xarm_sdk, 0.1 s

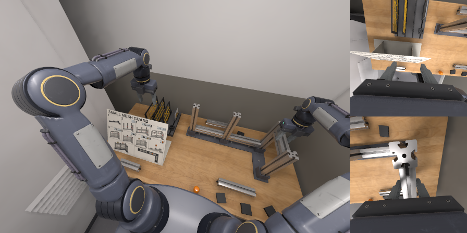R 551 -410 263, -10 0 -100, 0 -100 0, 39. L 475 310 402, 0 0 -100, 1 -100 0, 65. Base. Camera 48 23 839, 63 20 -75, 31 -95 0
right.set_servo_cartesian([550.6, -410.4, 263.4, -179.9, 5.5, -0.1])
right.set_gripper_position(305)
left.set_servo_cartesian([474.8, 310.4, 401.6, 179.9, 0.0, 0.5])
left.set_gripper_position(502)
base.move(0.0, 0.0, 0.0)

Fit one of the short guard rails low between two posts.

right.set_servo_cartesian([550.5, -409.6, 226.3, -179.9, 5.4, -0.2])
right.set_gripper_position(0)
left.set_servo_cartesian([474.4, 310.4, 401.8, 179.8, 0.1, 0.5])
base.move(0.0, -0.1, 0.0)
